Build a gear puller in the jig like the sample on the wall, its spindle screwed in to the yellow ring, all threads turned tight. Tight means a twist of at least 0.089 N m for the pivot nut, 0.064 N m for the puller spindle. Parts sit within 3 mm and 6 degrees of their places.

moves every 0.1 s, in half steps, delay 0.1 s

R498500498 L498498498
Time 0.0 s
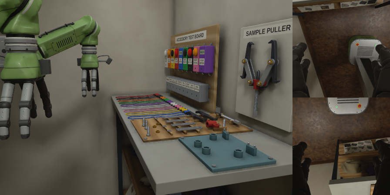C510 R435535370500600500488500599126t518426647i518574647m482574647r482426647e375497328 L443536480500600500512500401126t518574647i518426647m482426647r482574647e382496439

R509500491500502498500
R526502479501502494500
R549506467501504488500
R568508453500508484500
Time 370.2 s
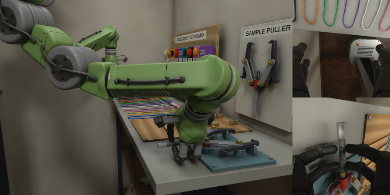C510 R522561392488587548480451585013t518486630i518515630m482515630r482486630e453508386 L455535549500600500530500405126t518574647i518426647m482426647r482574647e402497498

R496498502389500473500
R498500502389500475500
R500500500389500475500r500499500
R500502498389498475500
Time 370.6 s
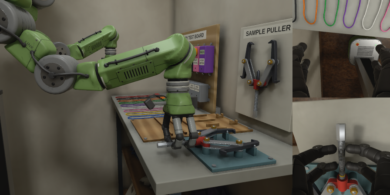C510 R522561391506596472478529593014t518485630i518516630m482516630r482485631e442512398 L454536549500600500530500405126t518574647i518426647m482426647r482574647e402497498

R498502500395498474500
R498498502432498483500
R498498500473498493500
R498498496496500498500
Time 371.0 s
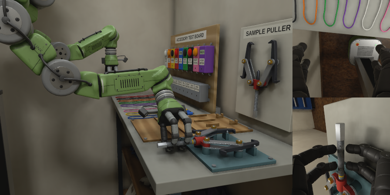C510 R522560390519562424486579560014t518485630i518516630m482516630r482485631e441514403 L455536549500600500530500405126t518574647i518426647m482426647r482574647e402497498

hold
Rt500502500i500498500m500498500r500503500
R500500498502500502500t500504500i500496500m500495500r500505500
R500500500504500502500i500496500
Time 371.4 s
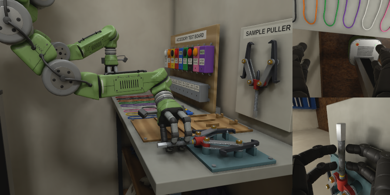C510 R522560389519561423486579560012t518486630i518515630m482515630r482486631e441514403 L454536549500600500530500405126t518574647i518426647m482426647r482574647e402497498

R500500500508500501500t501500500i500498499m500498499r500502499
R498498498517500504500t500504497i500491495m500491495r500509494
R498500496552502513500t500510493i500484489m500484489r500517488
R498500496591502521500t500511493i500483489m500483489r500517488
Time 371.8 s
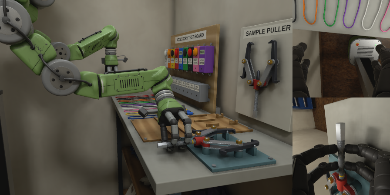C510 R522560389517569430483572567007t518489629i518512630m482511630r482489630e441514401 L454536549500600500530500405126t518574647i518426647m482426647r482574647e402497498

R498496498613500525500t500509495i500486491m500486491r500515491
R498496500617500527500t500507496i500487493m500487493r500513493
R500494500615500527500
R500496498615500527500i500488493m500488493
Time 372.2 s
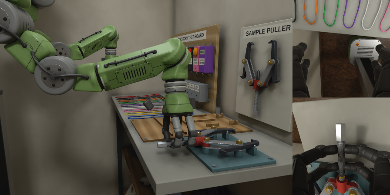C510 R522562392500600499477501597005t518490628i518511629m482511629r482490628e447511392 L454536549500600500530500405126t518574647i518426647m482426647r482574647e402497498

R500496498617500527500t500506496i500489493m500489493r500511494
R500494496609502525500t500505497i500489494m500489494r500511495
R499494494572502515500i500490494m500490494r500510495
R499494494529502505500
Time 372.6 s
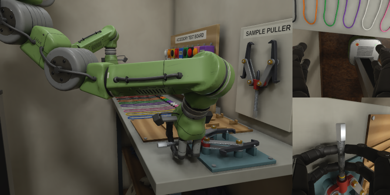C510 R521561394483571569484429569006t518489629i518511629m482511629r482490629e461506378 L454536549500600500530500405126t518574647i518426647m482426647r482574647e402497498

R500494496t500505497m500490494r500509495
Ri500490494e510486495
Ri500491494m500491494r500509495
Rt500505497
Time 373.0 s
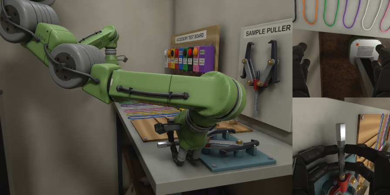C510 R521560394483567573485425565006t518489629i518511630m482511630r482489630e462505377 L454536549500600500530500405126t518574647i518426647m482426647r482574647e402497498

Rt500503498i500493496m500493496r500507496
R500496496498500500500t500501499i500497499m500497499r500502499
R500496496494500499500t500499500i500501500m500501500r500499500
R500496496486500497500t500499500
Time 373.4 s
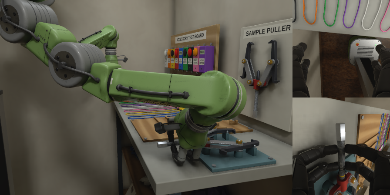C510 R521560394484568572484426566008t518488629i518512630m482513631r482488630e461505377 L454536549500600500530500405126t518574647i518426647m482426647r482574647e402497498

R498498498471498495500t500499499i500501499m500501499r500499499
R498500500439498488500t500498499i500501499m500501499r500499499
R496504502408500479500
R494502503391500475500t500499500r500499500
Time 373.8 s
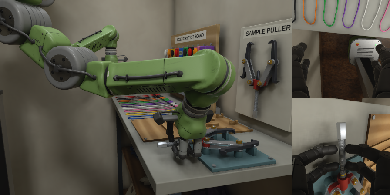C510 R522561392490591540479459589013t518486629i518515630m482515630r482487629e453508386 L455535549500600500530500405126t518574647i518426647m482426647r482574647e402497498

R496500502387500475500
R498498500389500475500
R500500498389500473500t500500501r500499500
R498502498389498473500t500499502i500501501m500501501r500498501
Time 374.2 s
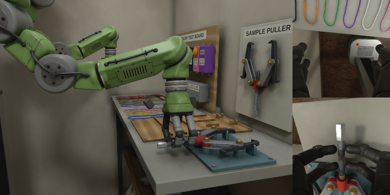C510 R522561390508592463479538590013t518486629i518515630m482515630r482486630e442512398 L454536549500600500530500405126t518574647i518426647m482426647r482574647e402497498

R500500500395498474500
R500498502432498483500
R500496500471498493500
hold
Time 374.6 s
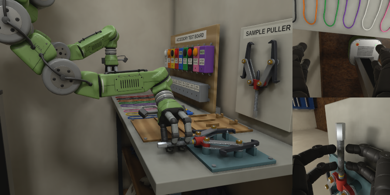C510 R523560390519561423486579559014t518485631i518515630m482515630r482485630e441514404 L455536549500600500530500405126t518574647i518426647m482426647r482574647e402497498

hold
hold
hold
R498500500504500500500t500505500i500495500m500495500r500505500
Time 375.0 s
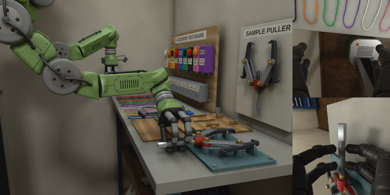C510 R522560389519561423485579559014t518485631i518515630m482515631r482485630e441514403 L454536549500600500530500405126t518574647i518426647m482426647r482574647e402497498

R498500500506500501500
R498500498508500501500t500502499i500498499m500498499r500502499
R498498498517502504500t500505496i500492495m500492495r500508495
R498500496552502513500t500509494i500486491m500486491r500514491
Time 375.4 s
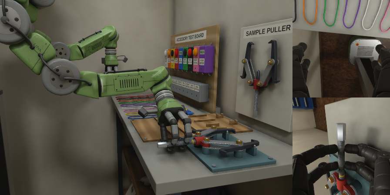C510 R522560389518566427484575565008t518488630i518512630m482512630r482488630e441513403 L454536549500600500530500405126t518574647i518426647m482426647r482574647e402497498

R498500496591502523500t500509494i500485490m500485490r500515491
R498498498611500527500i500486492m500487492r500513492
R498496500615500527500t500507496i500487493r500512494
R500496500617500527500m500488494
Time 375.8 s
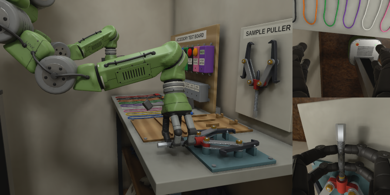C510 R522562391502599488477512597005t518490629i518511629m482511629r482490628e444511395 L454536549500600500530500405126t518574647i518426647m482426647r482574647e402497498

R500496498617500527500i500488493r500511495
R500496498617500527500t500506497m500489494r500510495
R500496496609502525500i500489493
R500494496570502515500t500505497m500490494r500509495
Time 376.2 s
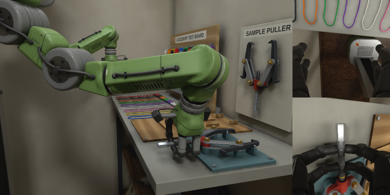C510 R521561394484576564482434573005t518490629i518511630m482511629r482490629e459506380 L454536549500600500530500405126t518574647i518426647m482426647r482574647e402497498

R500494496529502505500i500490494r500508496
Rm500490494
hold
R500496496t500504498i500493496m500493496r500506497
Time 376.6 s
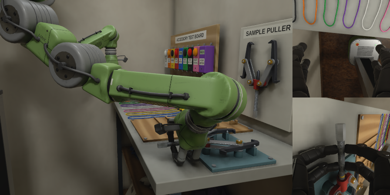C510 R521560394483566573484425564006t518489629i518511630m482511630r482489629e462505377 L454536549500600500530500405126t518574647i518426647m482426647r482574647e402497498

R500496496496500500500t500501499i500497499m500497499r500502499
R500496496492500499500t500499500i500501500m500501500r500500499
R500496496484500498500r500499500
R500498498471500495500t500499499i500502499m500501499r500499499
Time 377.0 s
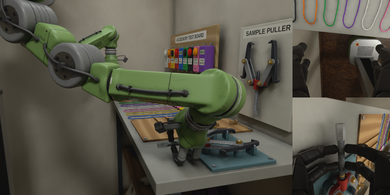C510 R521560393484570569484429568009t518488630i518513631m482513631r482488630e460505378 L454536549500600500530500405126t518574647i518426647m482426647r482574647e402497498

R498500500441498488500t500498500m500501499r500498500
R496502502409498479500t500498500
R494500503391500475500r500499500
R494500503387500475500
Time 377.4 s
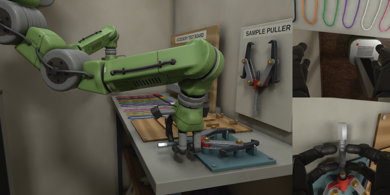C510 R522561392495598521477479595013t518486629i518515630m482515630r482486629e449509390 L454536549500600500530500405126t518574647i518426647m482426647r482574647e402497498

R498500500389500475500
R500500500389500473500
R498502498389500473500t500499501i500501501m500501501r500499501
R500500500395498474500
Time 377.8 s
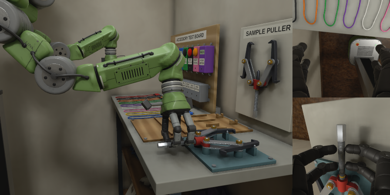C510 R522561390513583445481556581013t518485630i518515630m482515630r482486629e441513400 L454536549500600500530500405126t518574647i518426647m482426647r482574647e402497498

R500498500432498483500r500499501
R500498500471498493500
hold
hold
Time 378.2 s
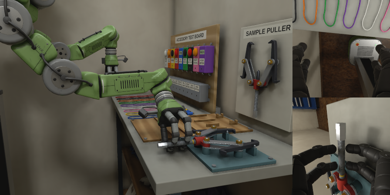C510 R522560389519561423486579559014t518485630i518515631m482515631r482485630e441514404 L454536549500600500530500405126t518574647i518426647m482426647r482574647e402497498

R498498498504500502500t500503500i500497500m500497500r500502500
R498498498506500501500t500502500i500497499m500497499r500503499
R498500500508500501500t500508496i500488493m500488493r500512494
R498500498517500504500t500513491i500480486m500480486r500520487
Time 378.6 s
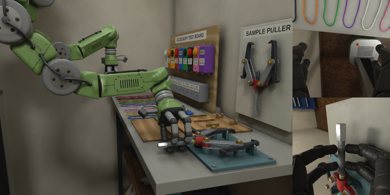C510 R522560389519564425485577562008t518488630i518512630m482512630r482488629e441514403 L454536549500600500530500405126t518574647i518426647m482426647r482574647e402497498

R498500498552502513500t500513491i500480486m500480486r500520486
R498498498591502523500t501510494i500483490m500484490r500517489
R498496498611500527500t501509495i500484491m500485491r500516491
R498496498615500527500i500485492m500485492r500515492
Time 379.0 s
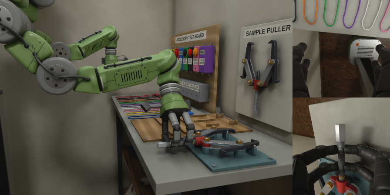C510 R522561391507595469478532592005t519490629i518511629m482511628r482490628e442512397 L454536549500600500530500405126t518574647i518426647m482426647r482574647e402497498

R500498498615500527500t500508495i500486492m500486493r500514492
R500498498617500527500t500507495i500487492m500487493r500513493
R500498498617502527500t500507496i500488493m500488494r500512494
R500498496609502525500t500506496i500489493m500489494r500511494
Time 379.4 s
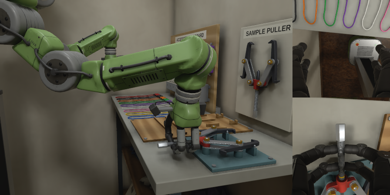C510 R521561393488587548479451584005t519489629i518511629m482511629r482489629e455508384 L454536549500600500530500405126t518574647i518426647m482426647r482574647e402497498

R500496496570502517500i500490494m500490495
R500496496529502507500t500505497r500510495
Ri500490494r500509495
hold
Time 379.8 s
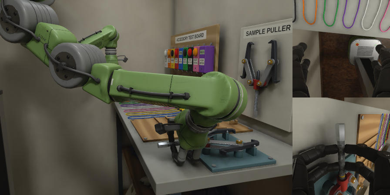C510 R521560394483566573485425564006t519489629i518511629m482511629r482489629e462505377 L454536549500600500530500405126t518574647i518426647m482426647r482574647e402497498

Rt500504497i500493496m500493496r500507496
R500498496496500500500t500501499i500497499m500497499r500503499
R500498496492498499500t500499500i500501500m500501500r500500499
R498498496484498498500t500499500m500501500r500499500
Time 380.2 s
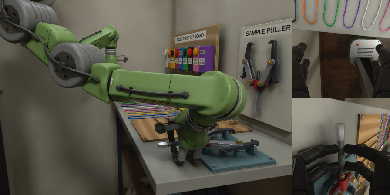C510 R521560393483568572484427566008t519488630i518512630m482512630r482488630e461505377 L454536549500600500530500405126t518574647i518426647m482426647r482574647e402497498

R498498498471500495500t500498499i500501499m500501499r500499499
R496502502441500488500t500498500i500501499m500501499r500498500
R496502502409500479500
R496500502391500475500r500499500
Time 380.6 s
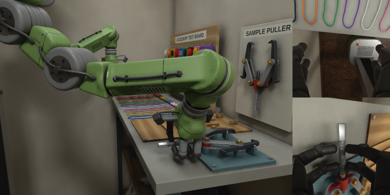C510 R522561392491591540479459589012t519486629i518515629m482515630r482487629e453508386 L455535549500600500530500405126t518574647i518426647m482426647r482574647e402497498

R496500502387500475500
R498500500389500475500
R500500498389500475500
R498500498389498475500t500499501i500500501m500500501r500499501
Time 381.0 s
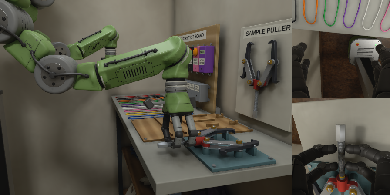C510 R522561390508592463479538590013t519486630i518515629m482515630r482486629e442512398 L454536549500600500530500405126t518574647i518426647m482426647r482574647e402497498

R498500500395498474500m500501501
R500498500432498483500r500499501
R500498500473500493500i500501500
R498498498496500498500r500499500
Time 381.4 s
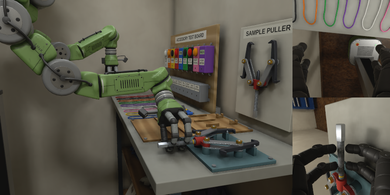C510 R523560390519561423486579560014t519485631i518515630m482515630r482485630e442514404 L455536549500600500530500405126t518574647i518426647m482426647r482574647e402497498

hold
Rt500503500i500497500m500497500r500503500
R500500498502500500500t500505500i500495500m500495500r500505500
R500500498504500502500
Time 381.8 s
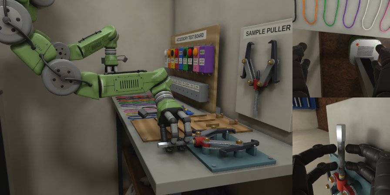C510 R522560389519562424486579560010t519487631i518513630m482513631r482487630e441514403 L454536549500600500530500405126t518574647i518426647m482426647r482574647e402497498

R500498498508500501500t500502498i500495497m500495497r500505497
R498498498517500504500t500506495i500489493m500489493r500511493
R498500496552502513500t500509493i500485490m500485490r500515490
R498500498591502523500t500508495i500487492r500513492
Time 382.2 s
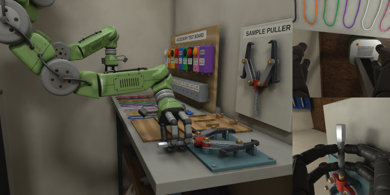C510 R522561389515575435483567572006t519489629i518511629m482511629r482489629e441513401 L455536549500600500530500405126t518574647i518426647m482426647r482574647e402497498

R498498498611500527500m500488493r500512493
R498496498615500527500t499507496i500488493r500511494
R500496498615500527500
R500496498617500527500t500506497i500489494m500489494r500511495
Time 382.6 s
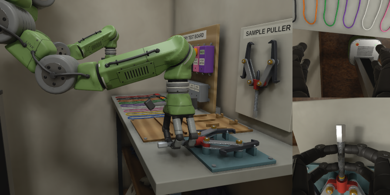C510 R522562392497600509477491597005t518489629i518511629m482511629r482489628e447510392 L454536549500600500530500405126t518574647i518426647m482426647r482574647e402497498

R500496498617500527500r500510495
R500496496609502525500
R500496496570502515500t500505497i500490494m500490494
R500496496529502505500r500509495
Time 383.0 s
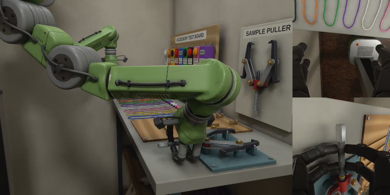C510 R521560394483568571484427566006t519489629i518511630m482511630r482490629e461505378 L455536549500600500530500405126t518574647i518426647m482426647r482574647e402497498

Ri500490494r500508496
Ri500491494m500490494e510486495
Rt500504497m500491494
hold
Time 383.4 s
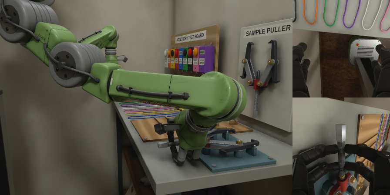C510 R521560394483566573484425564006t519489629i518511630m482511630r482489629e462505377 L454536549500600500530500405126t518574647i518426647m482426647r482574647e402497498

Rt500503498i500493496m500493496r500506497
R500496496496500500500t500501499i500498499m500497499r500502499
R500496496492500501500t500499500i500501500m500501500r500499500
R500498498484500498500t500499500
R498498498471498495500t500499499i500501499m500501499r500499499
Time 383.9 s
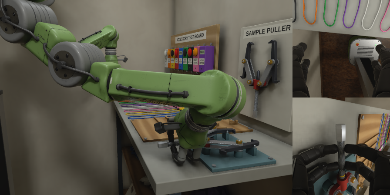C510 R521560393484569571484427567009t519488630i518513631m482513631r482488630e461505378 L454536549500600500530500405126t518574647i518426647m482426647r482574647e402497498

R496502502441498488500t500498499i500502499m500501499r500498499
R496502502408500481500t500498500r500498500
R494502503391500475500m500501500
R496500502387500473500
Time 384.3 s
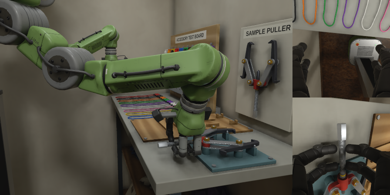C510 R522561392492595530478469592013t519486629i518515630m482515630r482486629e449509390 L454536549500600500530500405126t518574647i518426647m482426647r482574647e402497498

R498500500389500473500
R500500500389500475500
R498502498389500475500t500499501i500500501r500499501
R500500500395498476500
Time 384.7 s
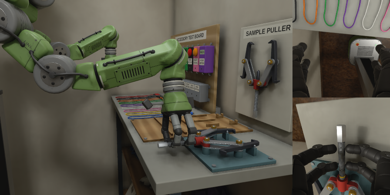C510 R522561390511588454480547586014t519485629i518515630m482515630r482486630e441512400 L454536549500600500530500405126t518574647i518426647m482426647r482574647e402497498

R500498502432498483500
R500498502471498493500
R498498498
hold
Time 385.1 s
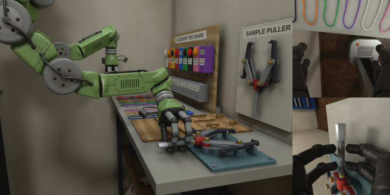C510 R523560390519561423486579559014t519484630i518515631m482515630r482485630e442513404 L455536549500600500530500405126t518574647i518426647m482426647r482574647e402497498

R496500496502500500500t500503500i500497500m500498500r500503500
R498500498504500500500t500505500i500495500m500496500r500505500
R500500498506500501500m500496500
R500498500508500501500t500502498i500495497m500495497r500505497
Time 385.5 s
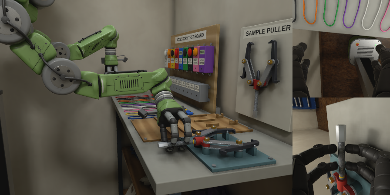C510 R522560389519562424485578560009t519488631i518513631m482513630r482488631e441513403 L454536549500600500530500405126t518574647i518426647m482426647r482574647e402497498

R500498498517500504500t500506495i500488492m500489493r500511492
R498500496552502513500t500509493i500484489m500485490r500515489
R498500498591502523500t499508495i500486491m500486492r500514492
R498498500611500527500m500488493r500513493
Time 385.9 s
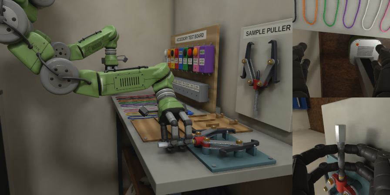C510 R522561390513580442482559578005t519489628i518511629m482511629r482489628e441512399 L455536549500600500530500405126t518574647i518426647m482426647r482574647e402497498

R498496500615500527500t500507497r500512494
R500496498615500527500
R500496498615500527500i500488493m500489494
R500496498615500527500t500506496r500511494
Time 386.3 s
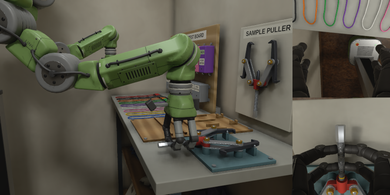C510 R521562392495598519477480595005t519489629i518511629m482511629r482489629e451509388 L454536549500600500530500405126t518574647i518426647m482426647r482574647e402497498

R500496496609502525500t500505497i500489494m500490495r500510495
R502494496572502515500
R500494496529502505500i500490494m500490495
Rm500490494r500509495
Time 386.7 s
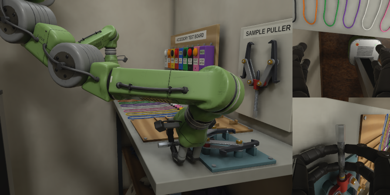C510 R521560394483567572484426565006t519489629i518511630m482512630r482489629e461505377 L455536549500600500530500405126t518574647i518426647m482426647r482574647e402497498

Rt500504497m500491494r500508495e510486495
hold
Ri500491494m500492495r500508496
R500498496t500503498i500493495m500494496r500506496
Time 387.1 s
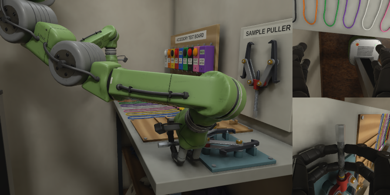C510 R521560394483567573484425565006t519489629i518511630m482511629r482489629e462504377 L454536549500600500530500405126t518574647i518426647m482426647r482574647e402497498

R500498496496500500500t500501500i500498499m500498499r500502499
R500498496494500501500t500499500i500501500m500501500r500499500
R500498496486500497500t500499500i500501500r500499500
R500498498471498495500t500498499i500501499m500501499r500498499
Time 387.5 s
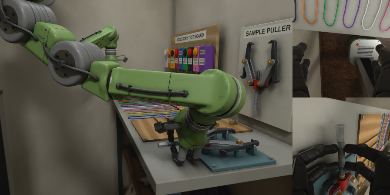C510 R522560393484570570484428568010t519487630i518513631m482513630r482488630e461504378 L454536549500600500530500405126t518574647i518426647m482426647r482574647e402497498

R496502502439498488500i500501499m500501499
R494502503408500481500
R494500503391500475500r500499500
R496500502387500475500
